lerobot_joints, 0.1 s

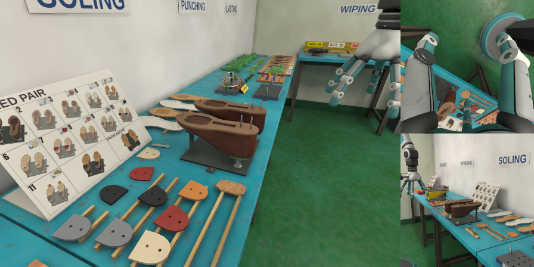R joints 46 32 119 0 29 -136, 372 -322 1033, 0 0 -100, 0 100 0, 158, tips 0 -90 147, 85 -28 147, 53 73 147, -53 73 147, -85 -28 147. Torso joints 873. Base. Camera 349 315 1209, 58 -66 -48, -76 -65 -1
{"j1.pos": 45.9, "j2.pos": 31.9, "j3.pos": 119.2, "j4.pos": 0.0, "j5.pos": 28.9, "j6.pos": -135.9, "grip.pos": 100, "thumb_x.pos": 0.0, "thumb_y.pos": -89.8, "thumb_z.pos": 146.7, "index_x.pos": 85.5, "index_y.pos": -27.9, "index_z.pos": 146.7, "middle_x.pos": 52.8, "middle_y.pos": 72.8, "middle_z.pos": 146.7, "ring_x.pos": -52.8, "ring_y.pos": 72.7, "ring_z.pos": 146.7, "little_x.pos": -85.5, "little_y.pos": -27.9, "little_z.pos": 146.7, "t1.pos": 873.3, "forward.pos": 0.0, "left.pos": 0.0, "turn_left.pos": 0.0}

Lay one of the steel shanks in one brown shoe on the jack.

{"j1.pos": 45.8, "j2.pos": 31.8, "j3.pos": 119.3, "j4.pos": -0.1, "j5.pos": 29.0, "j6.pos": -135.7, "grip.pos": 100, "thumb_x.pos": 0.0, "thumb_y.pos": -89.8, "thumb_z.pos": 146.7, "index_x.pos": 85.5, "index_y.pos": -27.9, "index_z.pos": 146.7, "middle_x.pos": 52.8, "middle_y.pos": 72.7, "middle_z.pos": 146.7, "ring_x.pos": -52.8, "ring_y.pos": 72.7, "ring_z.pos": 146.7, "little_x.pos": -85.5, "little_y.pos": -27.9, "little_z.pos": 146.7, "t1.pos": 873.3, "forward.pos": 34.8, "left.pos": -42.7, "turn_left.pos": 6.1}
